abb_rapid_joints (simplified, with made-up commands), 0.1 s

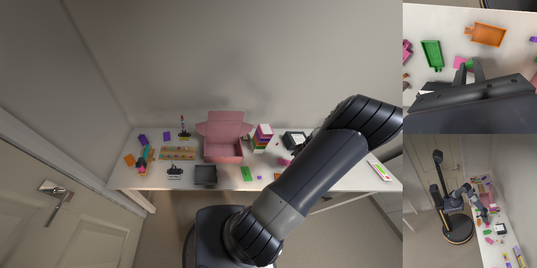R joints 48 47 82 0 50 113, 391 -361 94, 1 0 -100, -34 94 0, 19. Torso joints 529. Base. Head 0 49. Camera 19 152 752, 66 0 -75, 0 -100 0
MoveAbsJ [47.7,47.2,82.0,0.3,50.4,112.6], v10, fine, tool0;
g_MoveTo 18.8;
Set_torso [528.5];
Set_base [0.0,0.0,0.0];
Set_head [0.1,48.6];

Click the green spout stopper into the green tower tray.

MoveAbsJ [50.0,53.5,71.5,-0.2,54.4,120.5], v500, fine, tool0;
g_MoveTo 0.0;
Set_base [-0.1,0.0,0.0];
Set_head [0.2,48.7];
